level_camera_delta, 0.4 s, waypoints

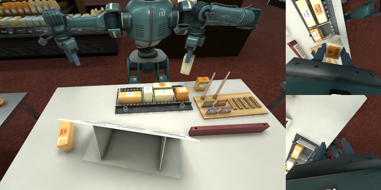R -373 364 598, 1 100 0, -79 1 62, 49. L 233 354 595, 1 100 0, 47 -1 88, 45. Base. Camera 595, -1 73 69, 100 2 0

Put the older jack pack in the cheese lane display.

R500500500500500500500 L348500473499458500496
